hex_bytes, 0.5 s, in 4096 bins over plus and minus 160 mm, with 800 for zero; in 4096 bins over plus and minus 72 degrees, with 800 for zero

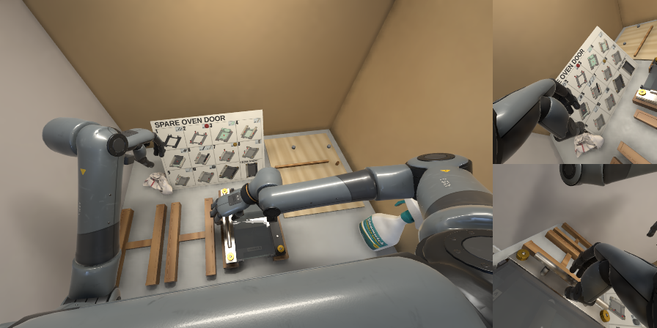R -66 632 213, -16 99 -4, -97 -17 -19, 28, tips 16 24 123, 26 69 125, 6 69 125, -15 69 121. L -281 460 343, 0 100 0, -30 0 -95, 25, tips 17 -26 123, 25 -68 124, 6 -68 124, -13 -41 67. Base. Camera 708, 0 82 57, 100 0 0

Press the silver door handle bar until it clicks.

8077FD823800800800CC47FF8408007FF7BE7FF8007C17FC8047C3801800800800800800800BB1800800800800800800800800800800800800800800800
